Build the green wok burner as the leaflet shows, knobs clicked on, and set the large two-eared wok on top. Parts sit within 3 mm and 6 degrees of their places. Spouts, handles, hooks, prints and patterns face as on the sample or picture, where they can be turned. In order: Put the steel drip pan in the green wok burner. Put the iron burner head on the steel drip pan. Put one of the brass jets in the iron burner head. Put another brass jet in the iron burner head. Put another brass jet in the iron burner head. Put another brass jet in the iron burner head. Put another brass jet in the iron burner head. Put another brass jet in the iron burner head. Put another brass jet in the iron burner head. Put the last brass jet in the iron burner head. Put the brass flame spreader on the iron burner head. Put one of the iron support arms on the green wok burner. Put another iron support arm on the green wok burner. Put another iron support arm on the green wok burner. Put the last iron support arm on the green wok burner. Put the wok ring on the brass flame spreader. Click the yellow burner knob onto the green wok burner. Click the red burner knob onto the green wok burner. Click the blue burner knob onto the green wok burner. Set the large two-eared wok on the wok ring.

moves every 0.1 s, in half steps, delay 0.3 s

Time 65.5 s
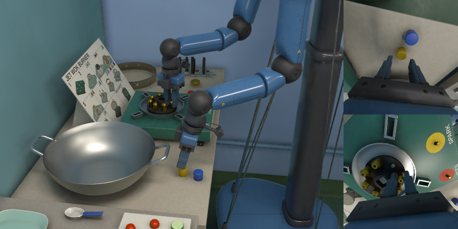C529 R497697613501600500585499448023e565633654 L505707531476597504484500401045e590637562

R500478500
R499462507
R499446525
R498450550
R496480578500498500500
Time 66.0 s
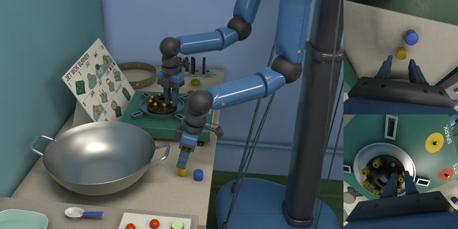C529 R496695613500600500585499448023e565633654 L505707531476597504484500401045e590637562

R492508597500498500508
R492516602
R492518602
R492518602503498501500
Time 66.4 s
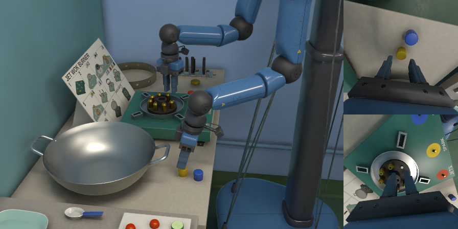C529 R496686624500600499586499448023e567634658 L505707531476597504484500401045e590637562

R492518600
R494518601
R492518602
R492518602
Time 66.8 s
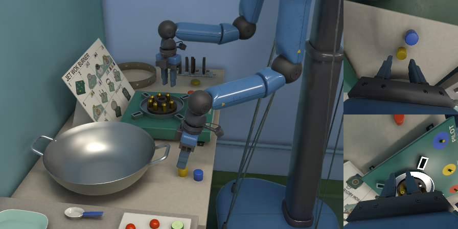C529 R494690647500600499586499449031e572636664 L505707531476597504484500401045e590637562

R492516602500498500500
R492516600
R492518600
R492518602
